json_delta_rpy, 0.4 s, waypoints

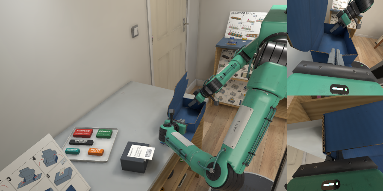R 484 -103 856, 64 4 -77, -6 100 0, 9. L 447 116 880, 3 -95 -33, -100 -2 -3, 5. Base. Camera 63 1026 1649, 49 -71 -52, -85 -53 -7

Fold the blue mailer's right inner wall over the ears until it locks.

{"right": {"position": {"x": 2.5, "y": -2.8, "z": -16.4}, "rotation": {"roll": -0.4, "pitch": -0.4, "yaw": -1.1}, "grip": 0.05}, "left": {"position": {"x": -2.4, "y": 0.6, "z": -9.2}, "rotation": {"roll": 0.9, "pitch": 0.5, "yaw": -0.1}, "grip": 0.07}, "base": {"forward": 0.0, "left": -0.1, "turn_left": 0.0}}
